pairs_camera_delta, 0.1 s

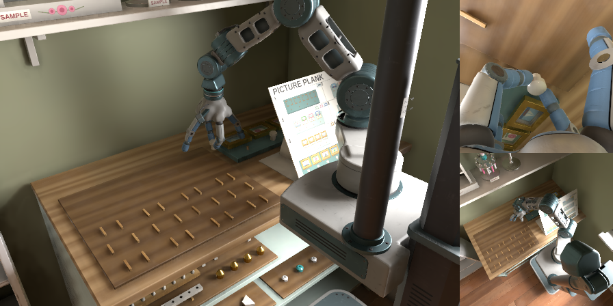R -51 -39 1253, -1 82 57, -39 -53 75, 21, tips 0 -20 156, 97 0 156, 0 20 156, -97 0 156. Base. Camera 645, -4 -88 -48

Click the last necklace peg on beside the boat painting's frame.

position x=+48 y=-14 z=+21 rotation rx=-0.2 ry=+3.6 rz=+1.5 grip=-15 thumb thumb_x=+0 thumb_y=+25 thumb_z=-15 index index_x=+0 index_y=+0 index_z=+0 middle middle_x=+0 middle_y=-37 middle_z=-26 ring ring_x=+0 ring_y=+0 ring_z=+0 | base forward=+0 left=+0 turn_left=+0.0
